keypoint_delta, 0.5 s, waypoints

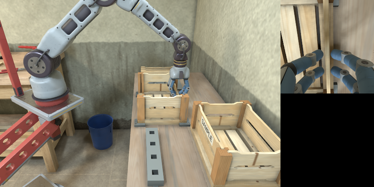R 184 450 870, 2 100 1, 100 -2 -1, 13, tips 18 -14 147, 18 14 146, -18 14 147, -18 -14 147. Base. Camera 522, -1 46 89, 100 1 0

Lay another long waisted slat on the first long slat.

R493408559492499511497501488t500500500i500500500m500500500r500500500 B500500500
